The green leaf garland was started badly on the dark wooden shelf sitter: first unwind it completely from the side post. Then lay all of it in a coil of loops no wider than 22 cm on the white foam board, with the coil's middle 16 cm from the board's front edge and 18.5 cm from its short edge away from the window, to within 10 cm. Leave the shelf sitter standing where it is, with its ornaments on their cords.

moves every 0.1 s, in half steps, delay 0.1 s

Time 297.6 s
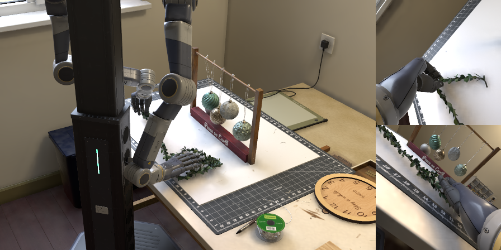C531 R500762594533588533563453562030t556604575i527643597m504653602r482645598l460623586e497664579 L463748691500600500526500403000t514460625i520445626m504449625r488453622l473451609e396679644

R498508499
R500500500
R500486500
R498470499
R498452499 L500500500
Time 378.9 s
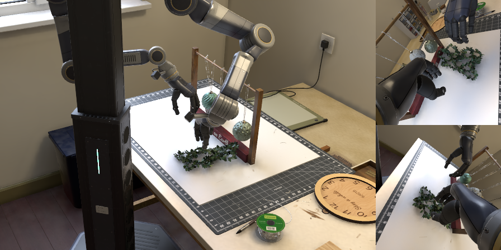C531 R519723597497600505464494593034t515522624i521571626m504572625r488571622l472574610e562642630 L503719642499600493403501525034t515478624i521429626m504429626r488428622l473426609e403679647

R486520520502476501500e513474505
R490526515502486501500e504490500
R492530510502492501500e496508499
R491532505e493514495
R493534506e498508484
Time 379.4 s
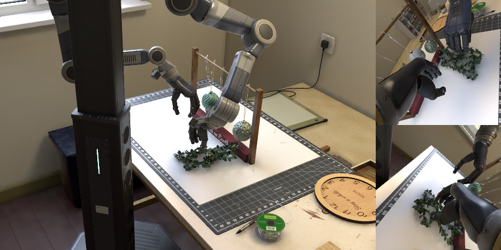C531 R516730602496600506449493585034t515522624i521571626m504572625r488571622l472574610e564639633 L503719642499600493403501525034t515478624i521429626m504429626r488428622l473426609e403679647

R496530505e503498475
R497516501e505496483
R498504499
hold
hold
Rt500504500i500494500m500495500r500495500l500495500
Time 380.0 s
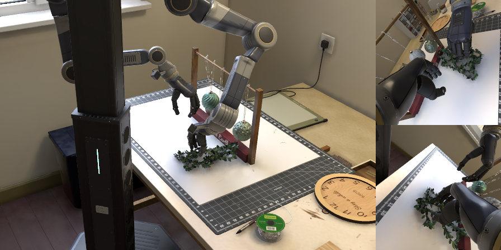C531 R515735603496600506449492586034t515522624i521571626m504572625r488571622l472574610e564639629 L503719642499600493403501525034t515478624i521429626m504429626r488428622l473426609e403679647

hold
Rt500504500i500494500m500495500r500495500
Rt500503501i500494500m500495500r500495500l500494500
Rt500503500i500494500m500495500r500495500l500494500
Rt500504500i500494500m500495500r500495500l501494500
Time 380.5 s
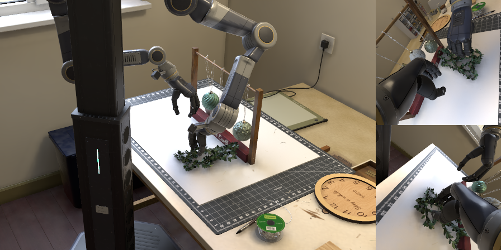C531 R515735603496600506449493586022t515527625i521563626m504565625r488565622l472567610e564639629 L503719642499600493403501525034t515478624i521429626m504429626r488428622l473426609e403679647

Rt500505500i500493500m500495500r500495500l501494500
Ri500493500m500495500r500495500l500494500
Rt499504500i500493500m500495500r500495500l500494500
Rt499505500i500493499m500495500r500495500l500494500
Rt500505500i500493499m500495500r500495500l500494500
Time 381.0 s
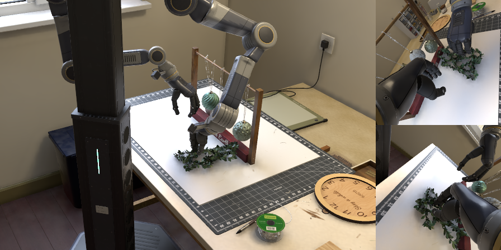C531 R515735603496600506449493586009t515532625i521554626m504558626r488558622l472558610e564639629 L503719642499600493403501525034t515478624i521429626m504429626r488428622l473426609e403679647

Rt500506500i500493498m500494500r500495500l500494499
Rt500508499m500494499r500495500l500494499
Rt500504499i500496499m500494499r500495500
Rt500508498i499495498m500498499r500495500
Rt501515496i499491497m500497498
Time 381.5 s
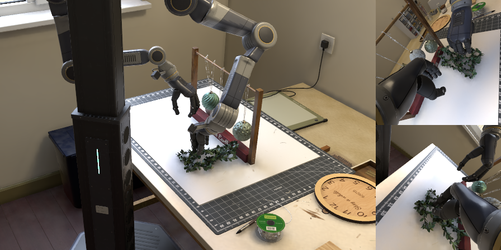C531 R515735603496600506449493586004t515533626i521552626m504552626r488550622l472549609e564639629 L503719642499600493403501525034t515478624i521429626m504429626r488428622l473426609e403679647

Rt502522493i499488496m500496497
Rt502524492i499488495m500495497
hold
hold
hold
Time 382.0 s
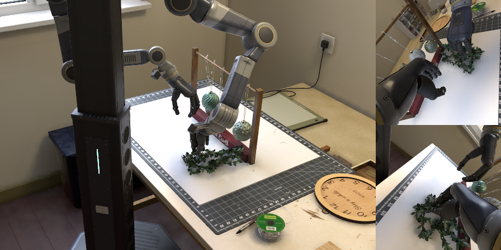C531 R515735603496600506449493586000t516536625i523552626m503550625r488547622l472549609e564639629 L503719642499600493403501525034t515478624i521429626m504429626r488428622l473426609e403679647

hold
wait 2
R490500498500516500500 L495498507500508500500
R484500498500532500500 L492498514500514500500
R483498500500536500500 L491498518500514500500
R484498502500536500500e495506459 L489498517500514500500
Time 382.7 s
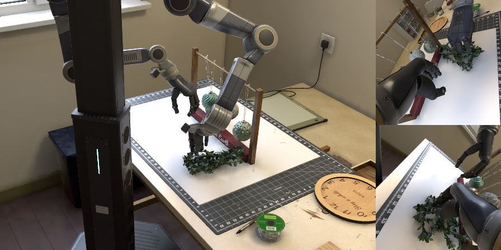C531 R514735603497600507463493593000t516536625i523552626m503550625r488547622l472549609e564640624 L503719644498600493405501532034t515478624i521429626m504429626r488428622l473426609e404679648

R487500506500538500500m501496498e493506463 L489498517500516500500
R488500508500538500500e494504461 L492498516500514500500
R491498512500536500500e494502461 L496498509500508500500
R493498512500536500500e493500463 L497498501
R494500510500536500500e492502465
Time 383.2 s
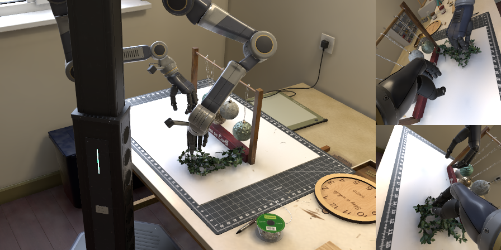C531 R511735605499600507498493600000t516536625i523552626m504550625r488547622l472549609e562641613 L501719648498600493409501542034t515478624i521429626m504429626r488428622l473426609e405679648

R492500510500532500500
R495498507501518498500
hold
R498500499
hold
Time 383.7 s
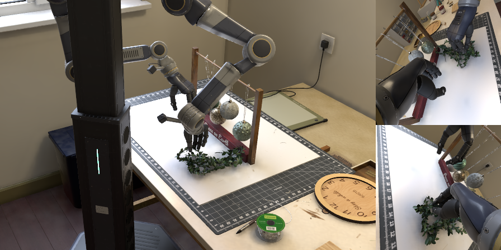C531 R510735607501600508516492598000t516536625i523552626m504550625r488547622l472549609e561641606 L501719647497600493409501542034t515478624i521429626m504429626r488428622l473426609e405679648

R496500499 L499500502
R487500499500504500500 L496500511500504500500
R477498497500510500500 L495500519500508500500
R473498498500512500500 L495500524500510500500
R472500500500512500500 L495498524500508500500
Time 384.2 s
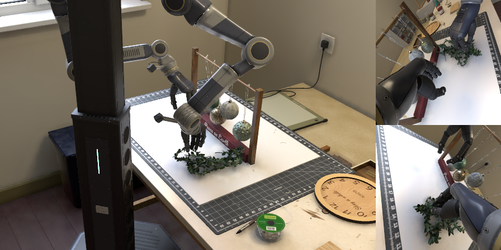C531 R507735607501600507521493598000t516536625i523552626m504550625r488547622l472549609e559642604 L501719650497600493411500546034t515478624i521429626m504429626r488428622l473426609e406679649

R474500505500518500500e482514480 L497498514501504498500
R479498511498526499500e481512477
R485498516500532500500e481510473 L498500499
R493500519500534500500
R494500521500532500500
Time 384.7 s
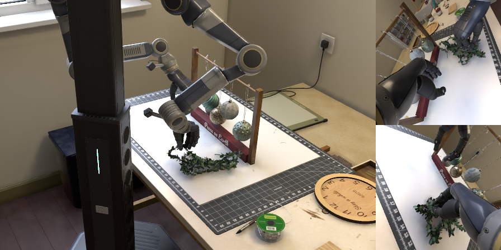C531 R502735610503600507543493590000t516536625i523552626m504550625r488547622l472549609e554646597 L500719653498600494412501548034t515478624i521429626m504429626r488428622l473426609e408678650

R495500519500530500500
R496500511500518500500
hold
hold
hold
R510498495
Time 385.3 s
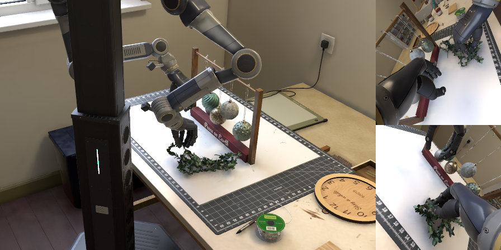C531 R502735613504600506558493581000t516536625i523552626m504550625r488547622l472549609e550647591 L500719653498600494412501548034t515478624i521429626m504429626r488428622l473426609e408678650

R520500493
R523500492e514488508
R523500492e513488510
R523500492e513486505
R520500493e511488504
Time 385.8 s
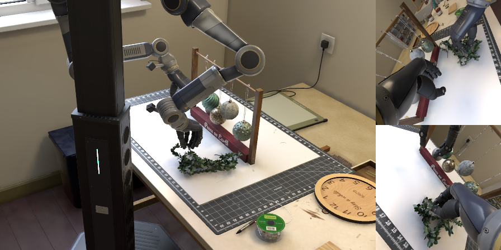C531 R507735611504600506557493582000t516536625i523552626m504550625r488547622l472549609e553644593 L501719653498600494412501548034t515478624i521429626m504429626r488428622l473426609e408678650

R512500496
hold
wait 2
Rt501517494i498490496m500498499r499502500l500502501
Rt500505497i498501499m500507500r499508500l498510502
Rt499491499i499515501m500516501r500518501l499521501
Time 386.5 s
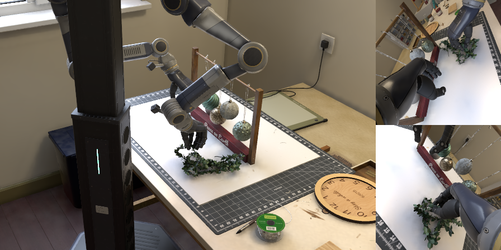C531 R510735610504600506557493582000t516536625i523552626m504550625r488547622l472549609e555642593 L500719653498600494412501548034t515478624i521429626m504429626r488428622l473426609e408678650

Rt499486499i499517500m500520500r500519500l501522500
Rt500484500i499518499m500515500r501513500
Rt500491501i500509499r500509499
Ri500503499r500506500
Rl500501499
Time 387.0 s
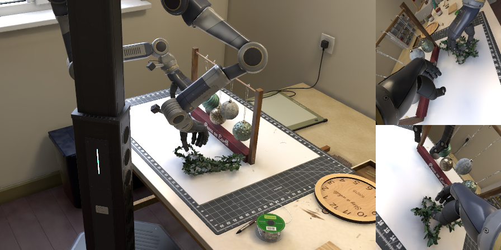C531 R510735610504600506557493582032t515523624i521570626m504570625r488567622l472572610e555642593 L500719653498600494412501548034t515478624i521429626m504429626r488428622l473426609e408678650

Rt500501500r500502500
hold
hold
R498478499
R498458499e516486515
